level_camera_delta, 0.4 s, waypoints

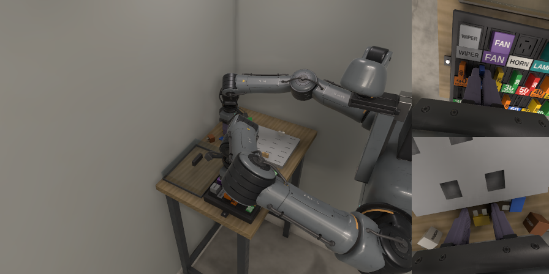R 48 932 1164, -6 100 4, -58 0 -82, 39. L 42 875 753, 0 100 0, 57 0 82, 8. Base. Camera 948, -4 64 77, 100 7 0

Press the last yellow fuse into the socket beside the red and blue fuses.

R500502500 L500505500500500500492 B500500500
